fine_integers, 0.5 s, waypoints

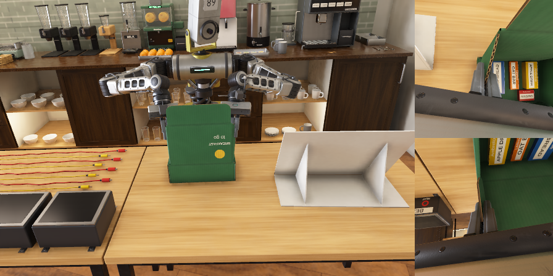R 554 -131 184, 53 11 -84, -20 98 0, 2. L 554 121 184, 53 -11 -84, -21 -98 0, 2. Base. Camera 1588 48 702, -89 -2 -46, -1 100 -4
55385,-13113,18428,-2608,25540,759,234,55376,12060,18362,29436,-3114,8594,234,0,0,0

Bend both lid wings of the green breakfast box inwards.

55397,-11390,18360,2746,25647,-803,9,55377,10267,18193,30651,3068,8782,0,-6,8,2
